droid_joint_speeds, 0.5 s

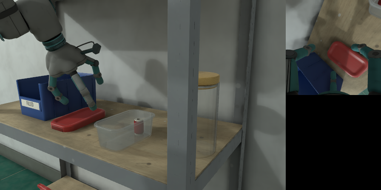R joints -40 53 48 31 -38 30 -110, 710 392 85, 49 0 -87, -87 0 -49, 129, tips 0 -75 179, 64 37 179, -64 37 179. Camera 184 -218 265, 79 57 -23, 58 -81 -2

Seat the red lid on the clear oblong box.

[0.00, 0.27, -0.08, -0.15, 0.00, -0.02, 0.01, 0.28, 0.000, 0.000, 0.000, -0.001, 0.001, 0.000, 0.001, 0.001, 0.000]
